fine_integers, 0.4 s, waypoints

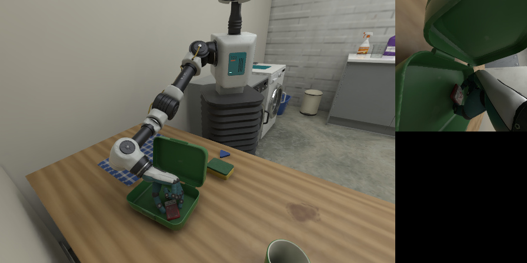R 609 -368 18, 57 9 -81, -16 99 0, 22, tips 15 21 124, 15 73 125, 6 44 70, -10 40 62, -21 40 56. Camera 985 -318 486, -87 10 -48, 14 99 -4
60910,-36843,1848,-2029,25142,675,2227,1479,2128,12383,1525,7305,12476,620,4404,6971,-985,4023,6167,-2079,3950,5578

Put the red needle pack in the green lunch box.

60767,-36723,10312,-2044,25151,614,2335,1502,1903,12416,1508,7416,12499,621,4406,6863,-980,4084,6110,-2128,3954,5559
